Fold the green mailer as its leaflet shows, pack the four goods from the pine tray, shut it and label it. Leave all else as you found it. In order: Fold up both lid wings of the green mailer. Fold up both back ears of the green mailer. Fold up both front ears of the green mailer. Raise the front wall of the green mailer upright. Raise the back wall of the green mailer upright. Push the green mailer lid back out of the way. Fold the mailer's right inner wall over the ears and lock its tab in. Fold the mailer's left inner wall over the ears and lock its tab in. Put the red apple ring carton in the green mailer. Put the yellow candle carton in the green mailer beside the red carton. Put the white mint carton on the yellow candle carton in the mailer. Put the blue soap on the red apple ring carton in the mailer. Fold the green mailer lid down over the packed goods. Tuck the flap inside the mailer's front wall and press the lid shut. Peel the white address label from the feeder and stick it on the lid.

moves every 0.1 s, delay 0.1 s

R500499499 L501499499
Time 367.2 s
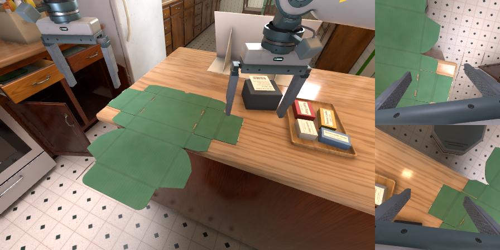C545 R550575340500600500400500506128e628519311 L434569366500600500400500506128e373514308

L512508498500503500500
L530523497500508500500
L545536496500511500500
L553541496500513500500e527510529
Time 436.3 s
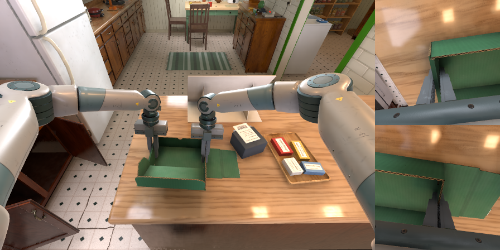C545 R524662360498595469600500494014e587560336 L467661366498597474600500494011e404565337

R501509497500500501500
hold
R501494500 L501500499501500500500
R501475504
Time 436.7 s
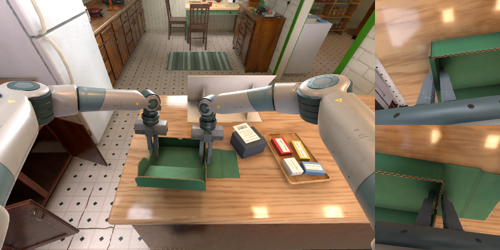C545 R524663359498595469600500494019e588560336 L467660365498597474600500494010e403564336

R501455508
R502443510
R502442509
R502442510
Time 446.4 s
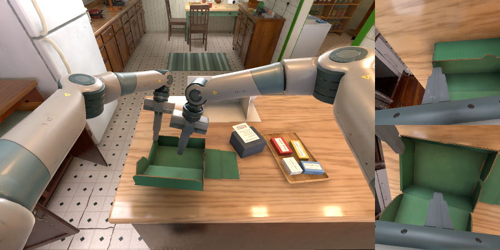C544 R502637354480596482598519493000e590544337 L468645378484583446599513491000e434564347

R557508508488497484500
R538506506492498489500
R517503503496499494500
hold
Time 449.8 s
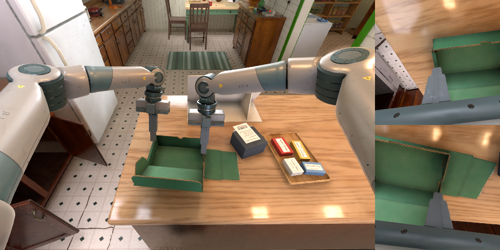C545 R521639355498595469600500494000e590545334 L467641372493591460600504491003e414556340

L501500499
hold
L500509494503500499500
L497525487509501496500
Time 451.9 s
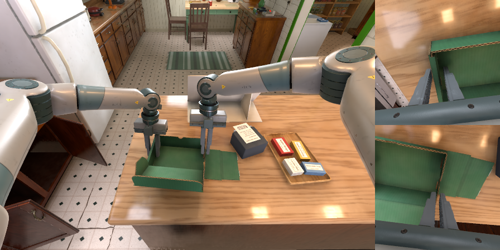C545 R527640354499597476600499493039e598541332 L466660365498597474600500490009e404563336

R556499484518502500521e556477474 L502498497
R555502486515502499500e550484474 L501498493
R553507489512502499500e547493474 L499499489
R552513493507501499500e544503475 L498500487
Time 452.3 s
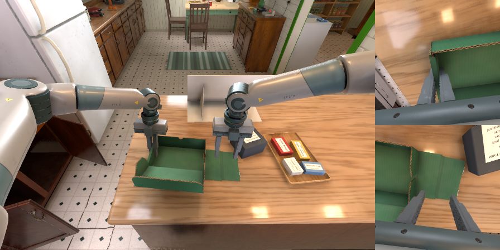C545 R547640350499600497600501491060e617534323 L466659364497597475600500490009e402563336

R552519495504500499500e539511477 L497500486
R549526497e533516480 L498500485
R543531498e528527483 L498500485500500500500
R534536498e522536487 L499502490
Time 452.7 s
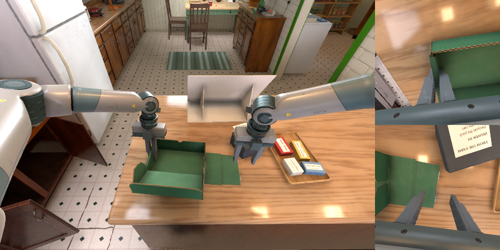C545 R565649349500600500600500491060e631539314 L465659359498597475600500490009e399563335

R524537498 L499505495
R514526499
R505512499
L499505498
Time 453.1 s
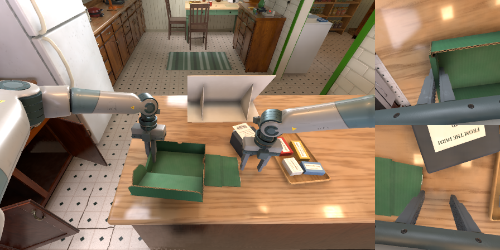C545 R571660349500600500600500491060e635549312 L465660359497597474600500490009e399563335

hold
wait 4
R500497498
R500497497
hold
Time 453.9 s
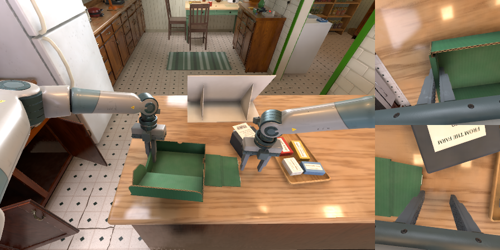C545 R571659348500600500600500491060e635548312 L465660359498597474600500490009e399563335

hold
hold
R499505500
R498510501
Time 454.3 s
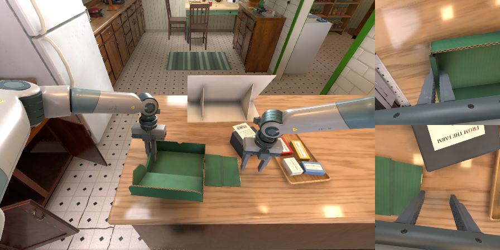C545 R571660348500600500600500491060e635549312 L465660359498597474600500490009e399563335

R498514501
R497514502
R495509501
R492504500500500501500
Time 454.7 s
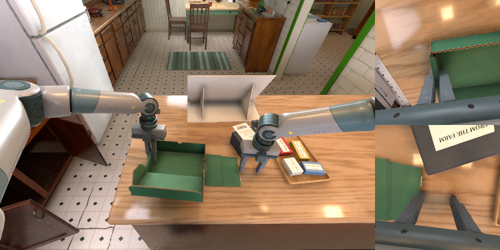C545 R571664349500600500600500491061e633552313 L465660359498597474600500490009e399563335

R493502500
R494501500
R494497500
R494492500
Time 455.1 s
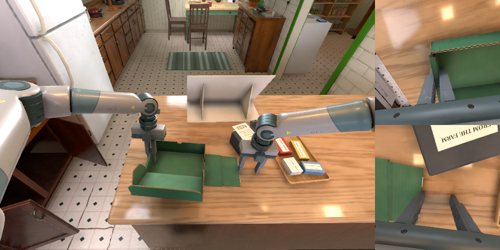C545 R570664349500600500600500491059e633552314 L465660359497597474600500491009e399563335

R493485500
R491480500e497487502
R487479500e494488504
R484479501
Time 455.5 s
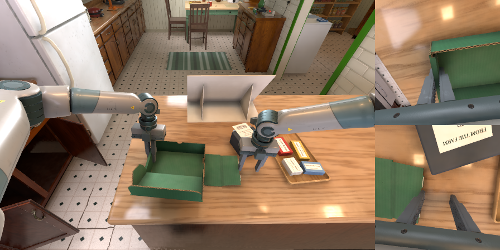C545 R568659349500600500600500491059e632548314 L465660359497597474600500491009e398563335

R478480501
R473480502
R466483503
R461486503
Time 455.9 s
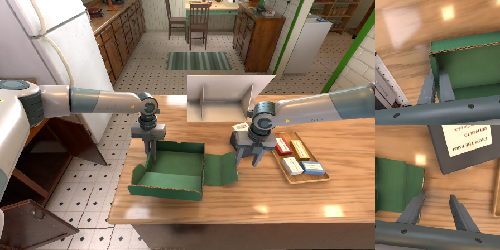C545 R562650350500600500600500491058e629544317 L464659359497597474600501491009e398563335

R458486503
R462480503e472487517
R464477503e472487516
R464478503e472487515
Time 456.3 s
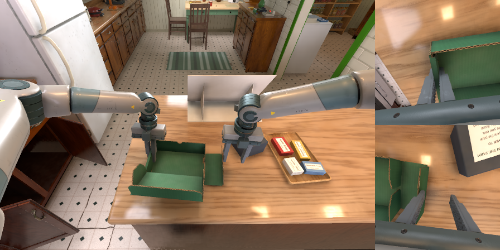C545 R548645351499600500600501491060e619540323 L465659359497597474600500491009e399563335

R463482503
R461487503
R460493503499500504500
R461500503497500509500
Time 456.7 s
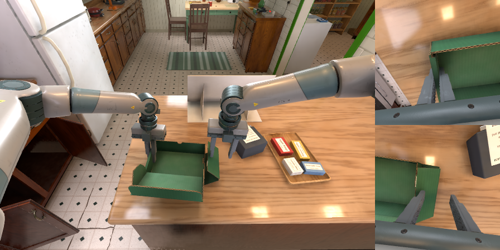C545 R534640352498600500600501491060e609538328 L465659359497597474600500491009e399563335

R464506503496500515500
R469512503495500519500
R474517502495500519500
R478520502494500516500
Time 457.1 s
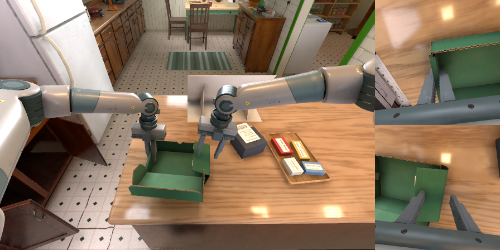C545 R522643354478597493597521490060e611548328 L465659359497597474600500491009e399563335

R484522501492500506500
R490522501490499497500
R494515500493499494500
hold
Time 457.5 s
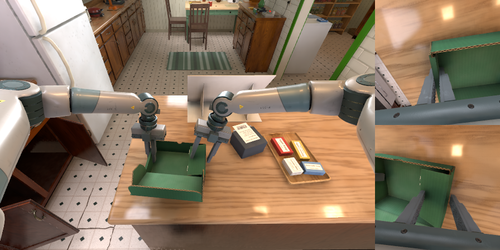C545 R517651354476595482597523488060e605557330 L465659358497597474600500491009e399563335

hold
hold
hold
hold
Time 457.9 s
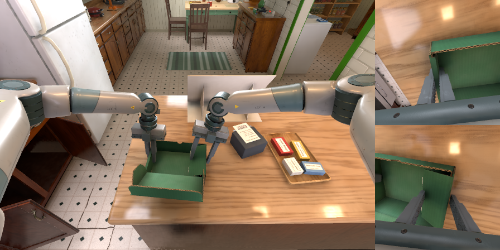C545 R517651354477596482597522488060e604557331 L465659359497597474600500491009e399563335

R504504498497499494492
R507509497495498489500
R508511497494497486492
R508511497495498486500
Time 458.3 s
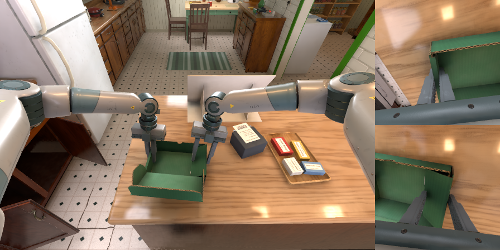C545 R519654354487596477599511490046e598556333 L465659359497597474600500491009e399563335

R507510497497499490492
R507509497499499494500
R507508497500500497492
R506507497e497503501
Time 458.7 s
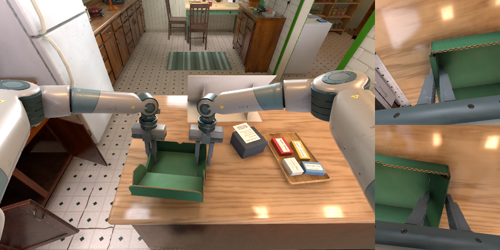C545 R521657353496597475600501491030e593557335 L466659358498597474600500490009e399563335

R506509498500500499492e498503500 Le502502501
R504509498
R503507499500500500492
hold
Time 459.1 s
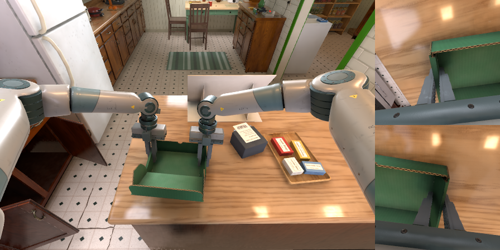C545 R522659353497597475600501491016e593557335 L466659359498597474600500490009e399562335

R500503499500500500493
hold
hold
hold
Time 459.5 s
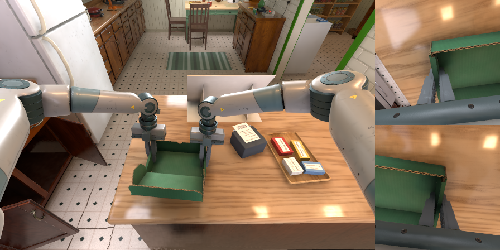C545 R522659353497597474600500491011e592557335 L465659359498597474600500490009e399562335

hold
hold
hold
hold
